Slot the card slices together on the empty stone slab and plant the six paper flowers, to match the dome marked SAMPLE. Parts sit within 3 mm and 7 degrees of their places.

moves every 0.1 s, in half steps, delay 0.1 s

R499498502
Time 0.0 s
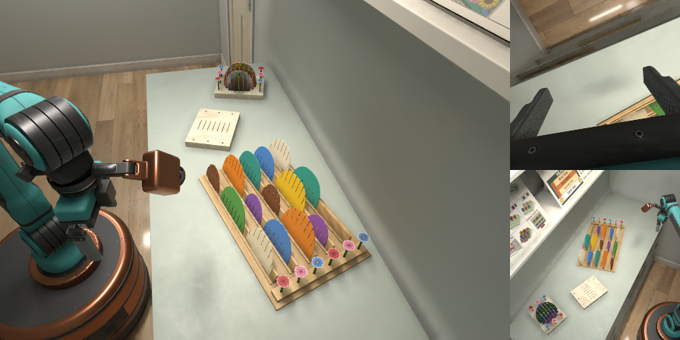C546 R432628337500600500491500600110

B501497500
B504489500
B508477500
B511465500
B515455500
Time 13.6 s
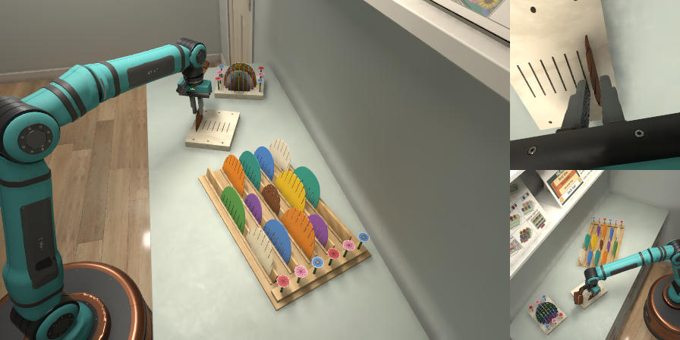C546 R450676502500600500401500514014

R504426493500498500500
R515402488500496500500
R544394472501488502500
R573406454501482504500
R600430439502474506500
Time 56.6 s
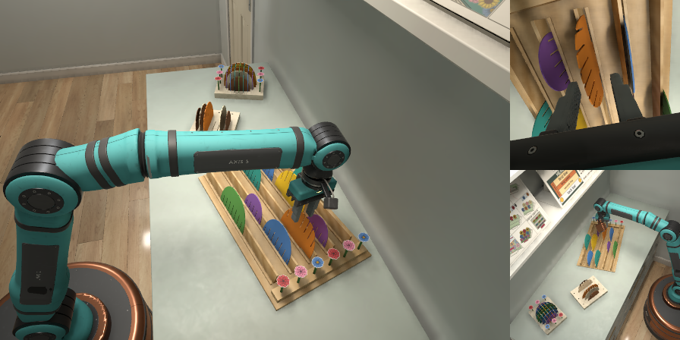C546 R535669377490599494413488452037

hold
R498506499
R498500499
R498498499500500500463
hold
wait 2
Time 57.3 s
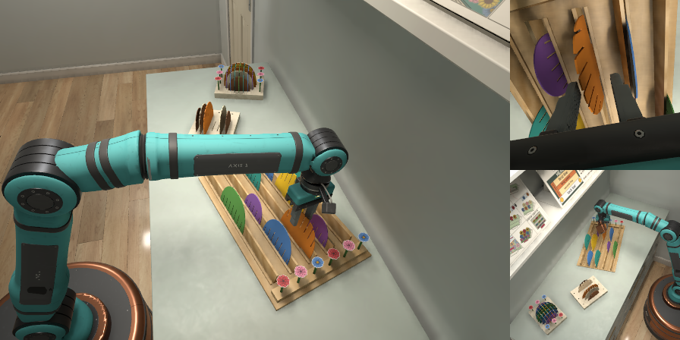C546 R535672377490599494413488452037

hold
hold
hold
hold
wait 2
R500482500
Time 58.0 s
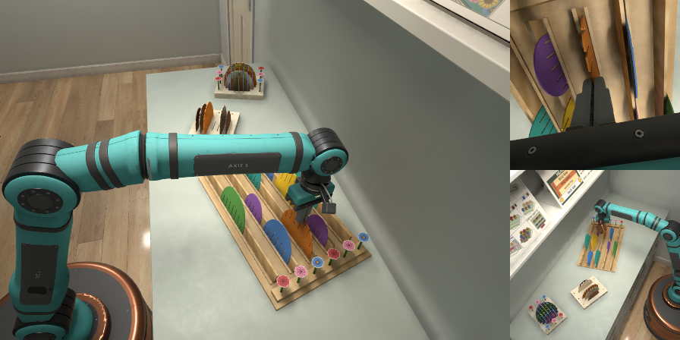C546 R535672377489599494413488452001

R502462501
R505426505
R505400511
R491388537502504499500
R474396567502510499500
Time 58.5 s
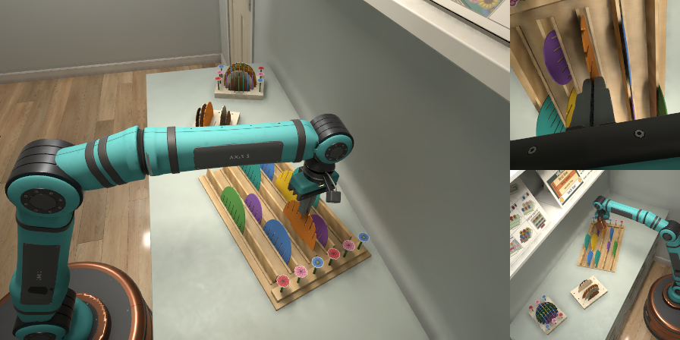C546 R536661378490599494413488452001

R453418597501514498500
R439440613501516498500
R429460624501518496500
R425470625501520498500
R424476627501520498500
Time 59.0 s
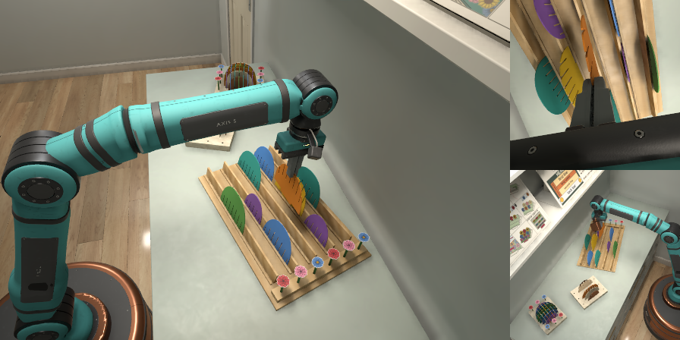C546 R526647398491599495409490461001

R426478627503520497500
R426478627503520495500
R424478627503520495500
R424480627503522495500
R426480627503522497500
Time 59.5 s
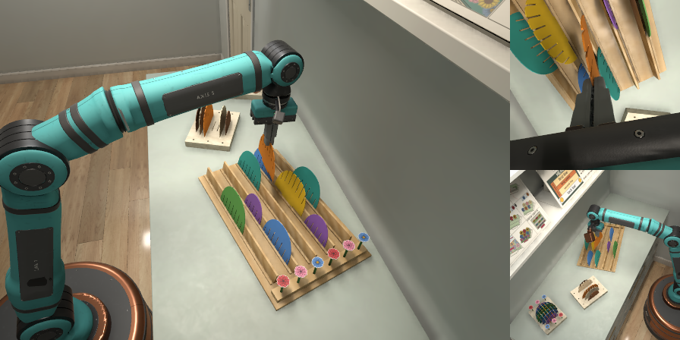C546 R512643424493600497404493474001

R425478625503522497500
R425478625501520498500
R425478625501520496500
R426478627501520496500
R425478625503520495500
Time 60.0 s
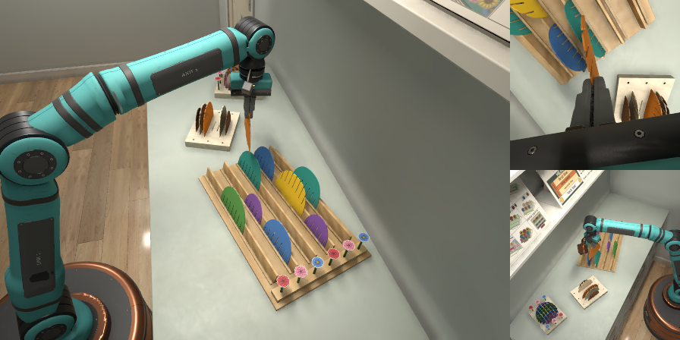C546 R497639449495600498401495489001

R425480625503520497500
R425480625501520498500
R426484627501520498500
R426490627501520496500
R425502625501518496500
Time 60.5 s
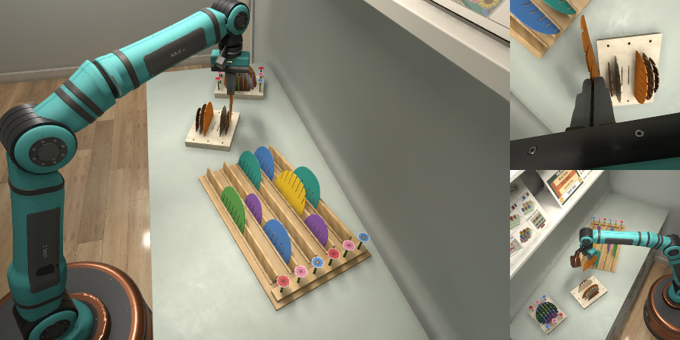C546 R482636475498600499400498503001

R428522620501518496500
R433548608501516498500
R451582581
R468610550502506499500
R483620521
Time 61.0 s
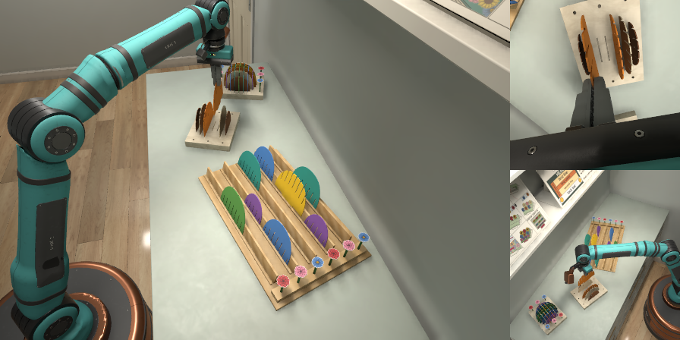C546 R470645498500600499401500514001

R493616506
R496590499
R498562499
R498532499
hold
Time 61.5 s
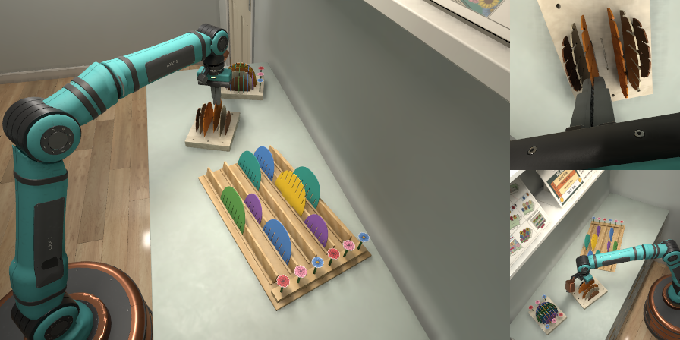C546 R469665499500600500401500515001

hold
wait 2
R499498496
R499504496
R499508496
R498510499
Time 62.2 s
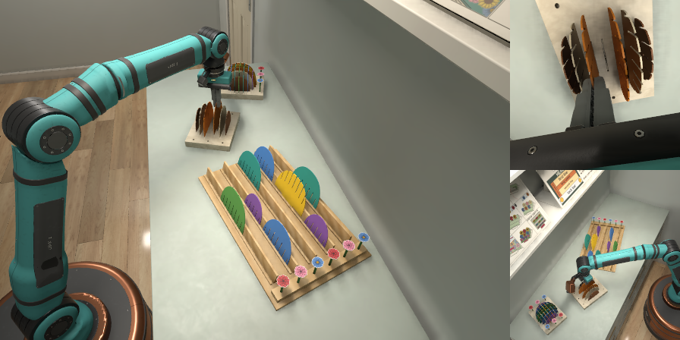C546 R469666499500600500401500514001

R498510499
R498510499
R499510498
R499510498
R499512498
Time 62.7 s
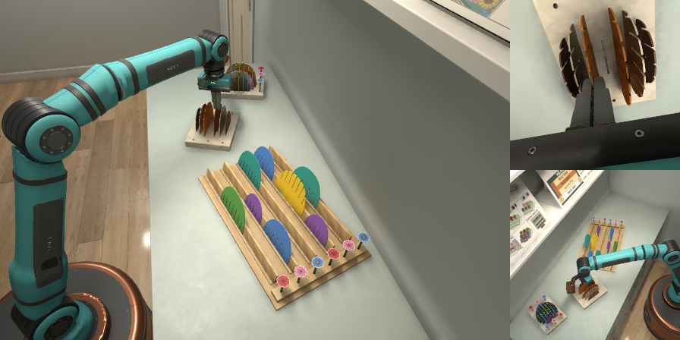C546 R469668499500600500401500515001

hold
hold
hold
R498500499500500500510
R498500499500500500508
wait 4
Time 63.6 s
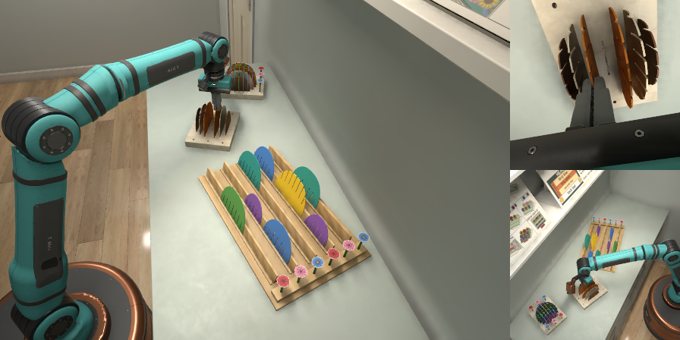C546 R469670499500600500401500515001

hold
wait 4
R499496496
hold
hold
R497482497
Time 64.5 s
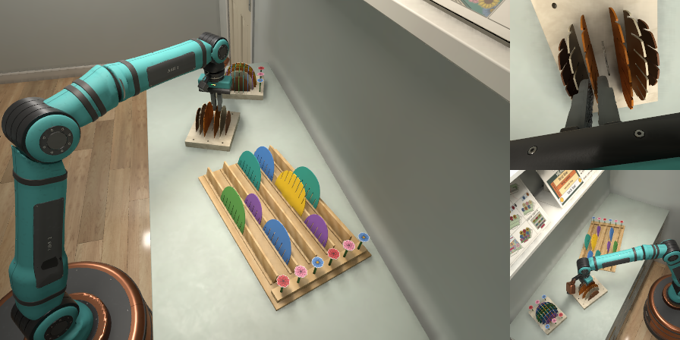C546 R469670499500600500401500514009

R497462497
R500430494
R509406485500498500500
R527398462501492502500
R547408436501486502500
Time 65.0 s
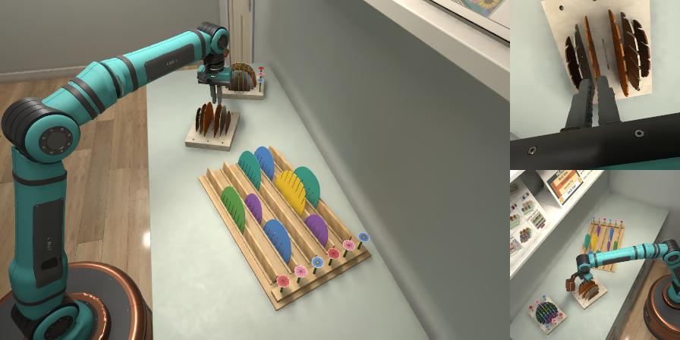C546 R469660498500600500401500514009

R567430410501480504500
R576452395499478504529
R582472388499476504500
R584486385499476504500
R584496385499476504500
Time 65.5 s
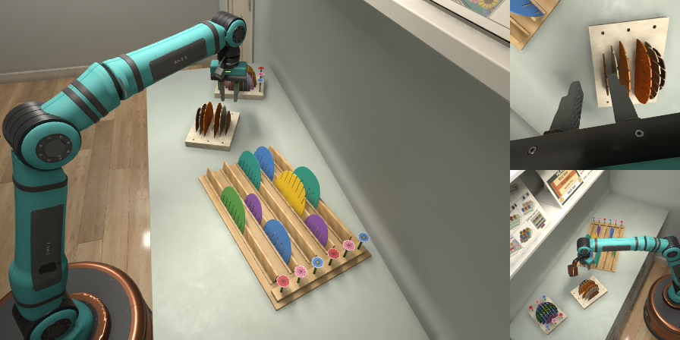C546 R483649480497600500400497500038

R584500385499476504500
R584504385499474504500
R584504385499474504500
R584504385499474504500
R586504385497474505500
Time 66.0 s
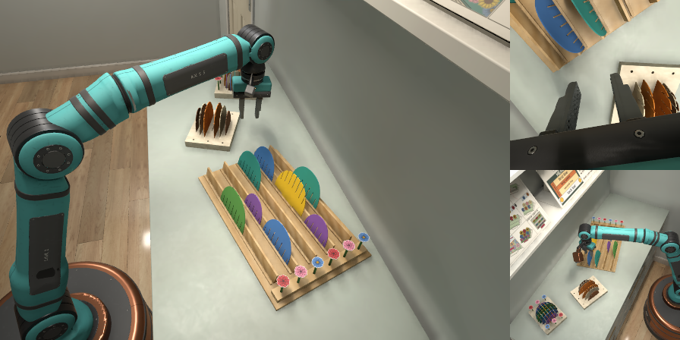C546 R500649458494600499402494482038

R586504385497474505500
R586506385497474503500
R584506385497476503500
R584508385497476503500
R584514385497478503500
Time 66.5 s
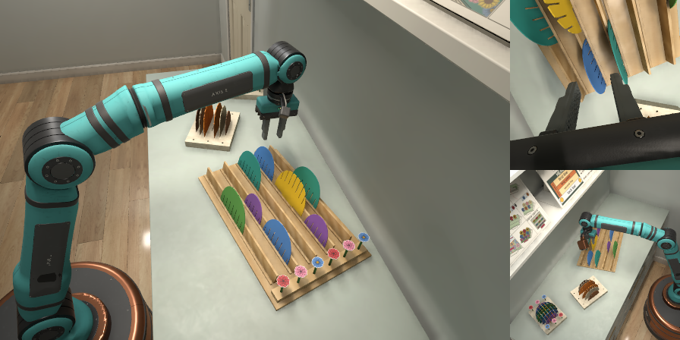C546 R518651435491600497407491465038

R580522388497478503500
R567538400499482502500
R551550418499484502500
R529550445
R513540470
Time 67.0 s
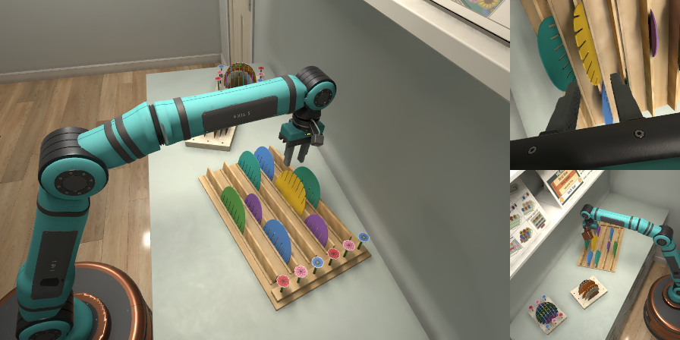C546 R532658415489599495413488452038

R503524487
hold
hold
hold
hold
R495514497
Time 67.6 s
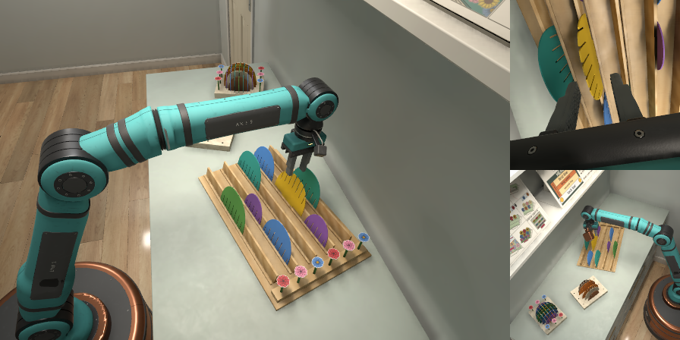C546 R533662413489599494413488452038

R495530495
R492542494
R492542494
R493534496
R495524497
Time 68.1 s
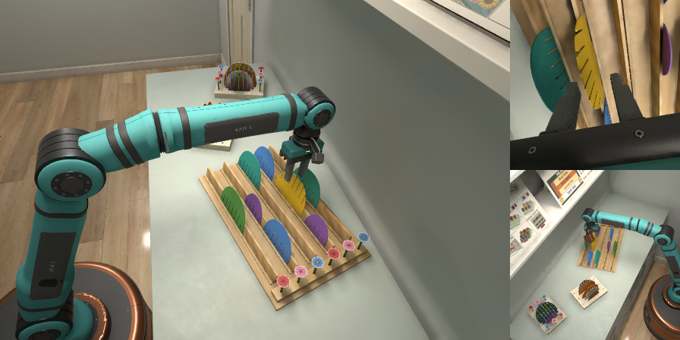C546 R532669412489599494413488452038

R498514499
R498506499
hold
hold
hold
R499498496500500500463
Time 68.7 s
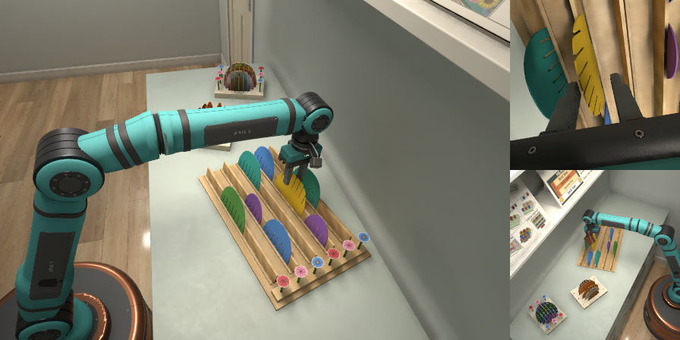C546 R532672412489599494413488452038

hold
hold
hold
hold
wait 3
R500482500
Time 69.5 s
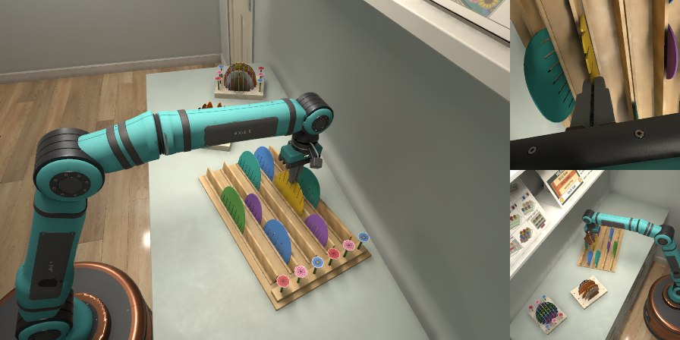C546 R532672412489599494413488452001

R501462502
R503426505
R501398512500502500500
R486384533502506499500
R467384554501514498500
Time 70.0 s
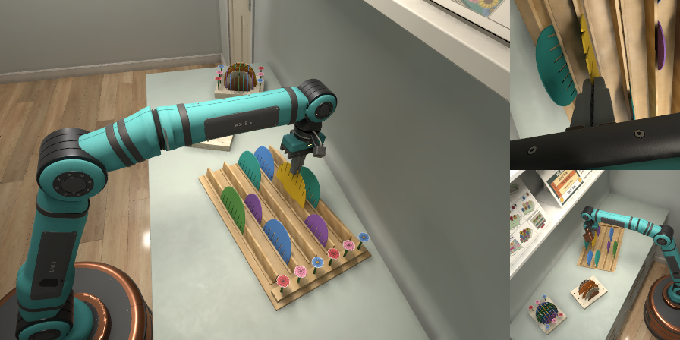C546 R533661413489599494413488452001

R444400579501518496500
R427418593501522496500
R416440605501522496500
R410454608503524497500
R407464611503524495500
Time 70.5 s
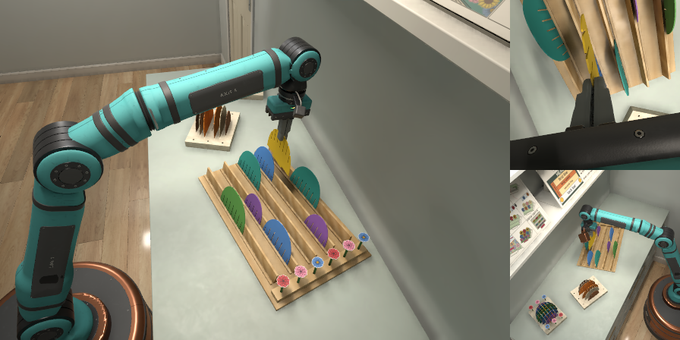C546 R521644430491600496407490464001

R407470609503526495500
R405472610503526495500
R405474610503526495500
R405476610503526495500
R405476612503524495500
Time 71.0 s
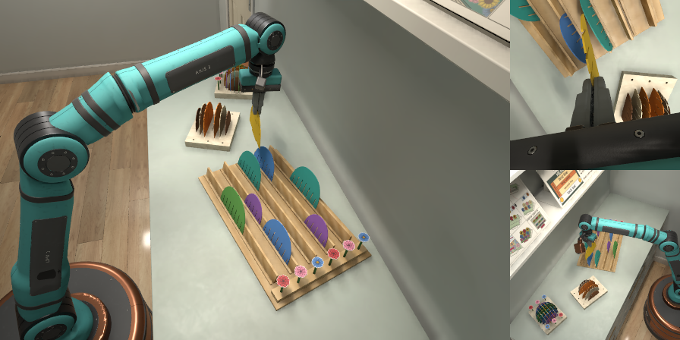C546 R503638453494600498402494481001

R405474610503524495500
R405474610501524496500
R405478610501526496500
R403482610501524496500
R403492610501524496500
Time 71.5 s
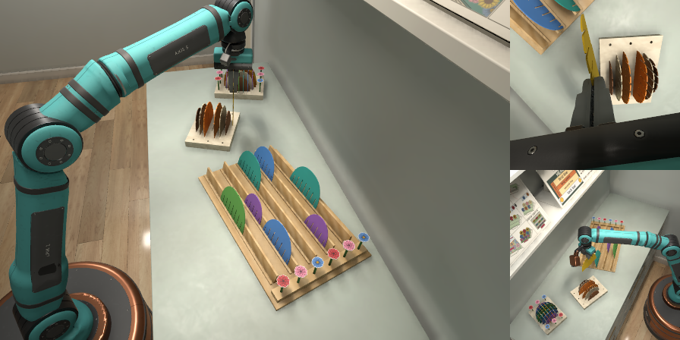C546 R484634476498600499400498498001

R404504608501522498500
R411532602501520498500
R422560591501518498500
R446594562
R467618533
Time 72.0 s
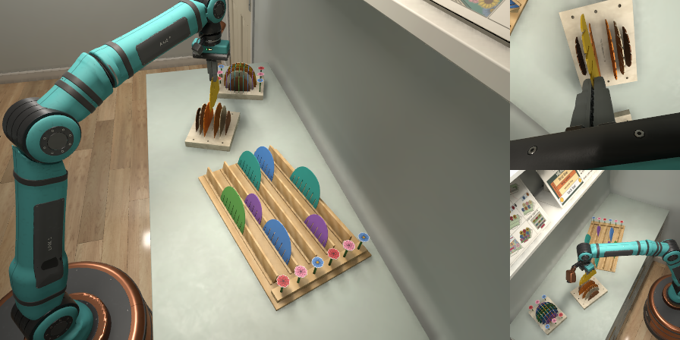C546 R466639497500600499401500513001

R486624510
R496616499
R498590499
R499562498
R498532499
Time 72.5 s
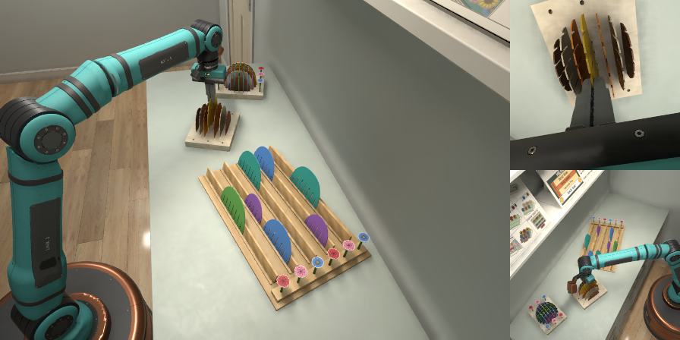C546 R464662500500600499401500515001

hold
hold
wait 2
R499502498
R499506498
R499510498
